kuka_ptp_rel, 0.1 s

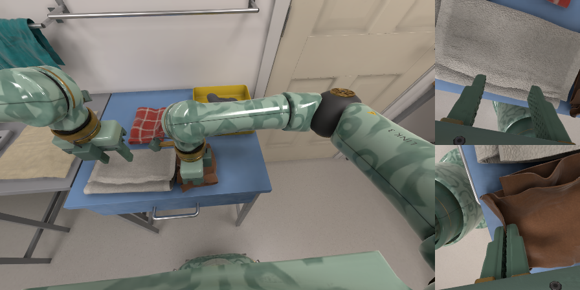R joints 85 8 -90 103 117 -110 40, 366 36 839, -14 1 -99, 99 0 -14, 2. L joints 117 58 -111 131 114 -92 100, 410 232 915, 8 -1 -100, 1 -100 1, 50. Torso joints 258. Base. Head -5 55. Camera 172 -6 1281, 57 -5 -82, -9 -100 0

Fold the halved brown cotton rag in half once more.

R: PTP_REL {A1 -0.09, A2 -0.05, A3 0.12, A4 -0.47, A5 0.43, A6 -0.04, A7 -0.43}
R: GRIP(0.0)
